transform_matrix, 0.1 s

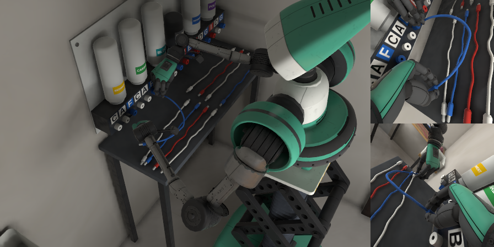R 569 -25 135, 13 21 -97, -4 98 21, 6, tips 15 35 125, 24 55 126, 6 57 126, -10 43 56, -22 42 51. L 504 165 62, 11 1 -99, -65 76 -7, 7, tips 15 -35 124, 24 -56 126, 7 -58 125, -10 -40 58, -21 -39 53. Base. Camera -209 905 1241, 40 -55 -73, -83 -56 -3
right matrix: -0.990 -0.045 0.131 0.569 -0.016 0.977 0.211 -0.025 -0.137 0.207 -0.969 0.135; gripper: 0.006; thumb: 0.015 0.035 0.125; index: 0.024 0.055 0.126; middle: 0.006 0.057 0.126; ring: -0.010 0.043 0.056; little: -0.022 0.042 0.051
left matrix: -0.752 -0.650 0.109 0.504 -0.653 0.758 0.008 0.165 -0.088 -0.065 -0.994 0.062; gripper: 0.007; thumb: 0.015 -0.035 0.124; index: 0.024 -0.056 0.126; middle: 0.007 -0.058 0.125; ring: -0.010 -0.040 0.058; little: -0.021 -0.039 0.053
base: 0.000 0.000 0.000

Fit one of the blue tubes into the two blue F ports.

right matrix: -0.990 -0.045 0.130 0.569 -0.017 0.977 0.212 -0.025 -0.137 0.208 -0.969 0.135; gripper: 0.000; thumb: 0.017 0.058 0.116; index: 0.021 0.043 0.121; middle: 0.005 0.045 0.120; ring: -0.011 0.043 0.056
left matrix: -0.897 -0.421 0.132 0.504 -0.432 0.899 -0.071 0.133 -0.089 -0.120 -0.989 0.104; gripper: 0.000; thumb: 0.017 -0.055 0.117; index: 0.021 -0.045 0.122; middle: 0.006 -0.049 0.121; ring: -0.010 -0.041 0.057; little: -0.021 -0.040 0.052
